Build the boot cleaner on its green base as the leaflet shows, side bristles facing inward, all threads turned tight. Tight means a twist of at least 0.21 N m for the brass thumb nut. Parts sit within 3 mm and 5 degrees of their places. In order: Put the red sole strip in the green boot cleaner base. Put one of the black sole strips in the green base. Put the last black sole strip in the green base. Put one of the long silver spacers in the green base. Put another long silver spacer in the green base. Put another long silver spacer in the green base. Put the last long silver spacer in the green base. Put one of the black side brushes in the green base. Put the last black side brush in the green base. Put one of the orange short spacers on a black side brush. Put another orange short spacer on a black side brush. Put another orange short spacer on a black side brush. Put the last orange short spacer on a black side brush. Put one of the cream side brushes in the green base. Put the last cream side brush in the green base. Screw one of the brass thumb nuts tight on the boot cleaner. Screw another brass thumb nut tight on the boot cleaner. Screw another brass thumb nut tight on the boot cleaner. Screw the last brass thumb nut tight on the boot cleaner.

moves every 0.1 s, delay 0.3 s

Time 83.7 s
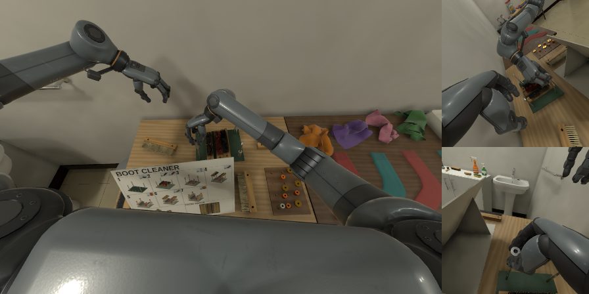C561 R475639334492590458402500519011t517531623i524557625m506560624r486543556e565598289 L442600359502600501401502489044t517484623i526423625m506423624r487460566e384544280 E504560

R500530500
R501534500
R501535500
R500535500
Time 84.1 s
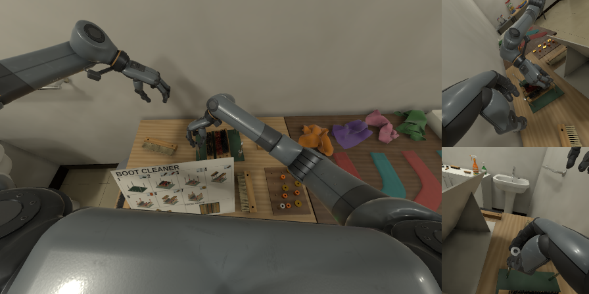C561 R475646334492590458402500519011t517531623i524557625m506560624r486543556e564599289 L442600359502600501401502489044t517484623i526423625m506423624r487460566e384544280 E504560

R500535500
R500533500t502518494i499488496
R501529500t503521493i499487495m500492496
R501522500t503523491i499486494m500490495
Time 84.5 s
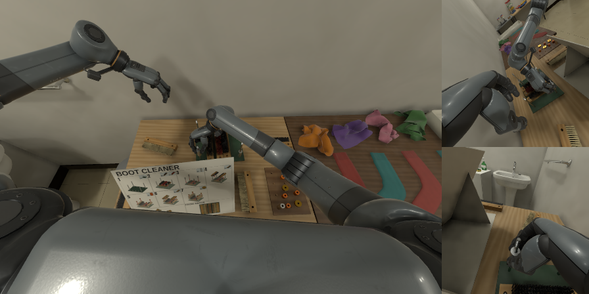C561 R475661334492590457402500519011t517531623i524557625m506560624r486543556e560601287 L442600359502600501401502489044t517484623i526423625m506423624r487460566e384544280 E504560

R500514500t503523492
R500506500t503522492m500491496
Rt502519493i499488495m500492496
Rt502516495i499490496m500494497
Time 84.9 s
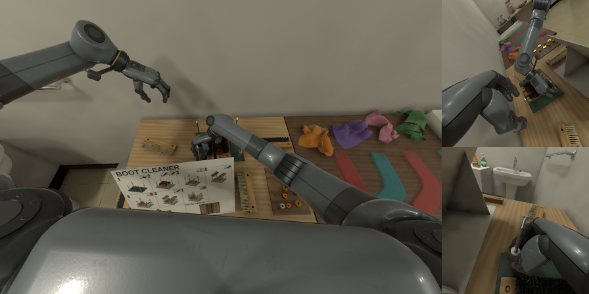C561 R475672334492590457402500519010t517532623i524557625m506560624r486543556e554601286 L442600359502600501401502489044t517484623i526423625m506423624r487460566e385544280 E504560

hold
Rt502512496i499492497m500495498
Rt500504499i500497499m500498499
Rt500499500i500501500m500501500
R500499500t500499500i500501500
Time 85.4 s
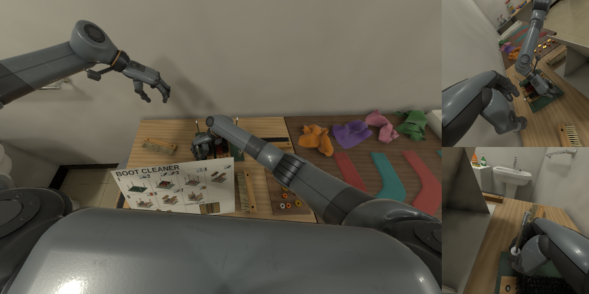C561 R475673334492590458402500519010t517531623i524557625m506560624r486543556e553601286 L442600359502600501401502489044t517484623i526423625m506423624r487460566e384544280 E504560

R500498501t500499500i500502500m500502500
R501493503t500498500i500502500m500502500
R501486506t500495500i501507500m500506500r500499502
R502473511t500489500i501515499m500511500r500499505
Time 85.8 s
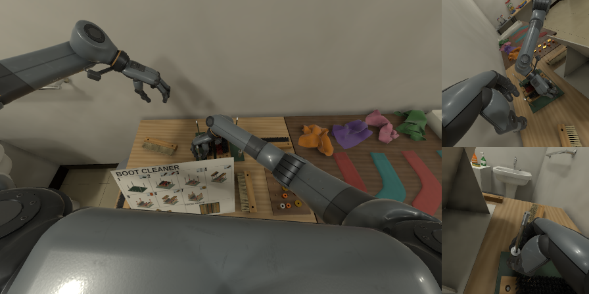C561 R475673334492590458402500519014t517529623i525558625m506561624r486543556e553601286 L442600359502600501401502489044t517484623i526423625m506423624r487460566e384544280 E504560

R503461515t500486500i502520498m500515500r500498508
R504453518i501515499m500512500r500498507
R505451518499500500500t500494500i501507500r500499505
R511451513r500500503e516486512
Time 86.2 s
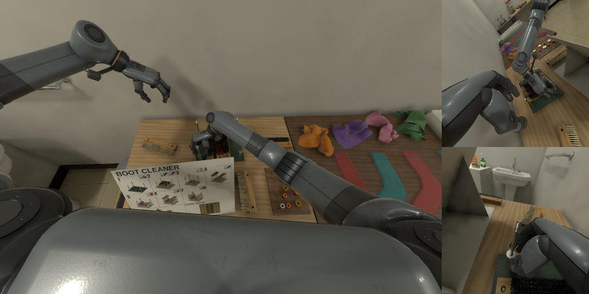C561 R475667337492590458402500519025t517524623i525566625m506567624r487542558e555600288 L442600359502600501401502489044t517484623i526423625m506423624r487460566e384544280 E504560

R519457505
R532474490499501500500
R540493476498502501500
R543506468
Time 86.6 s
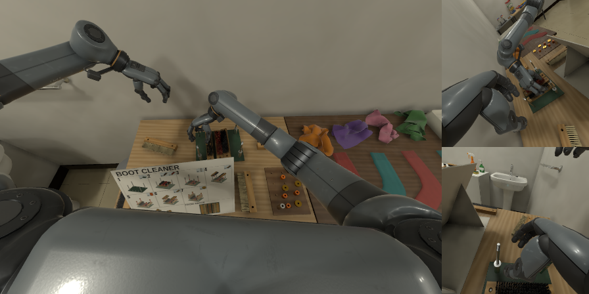C561 R478646344492590458402500519049t516514623i527580624m506579624r487540565e560595293 L442600359502600500401502489044t517484623i526423625m506423624r487460566e385544280 E504560

R543511466497501501500
R541513466497501500500
R541514466498501500500
R541514467498502500500
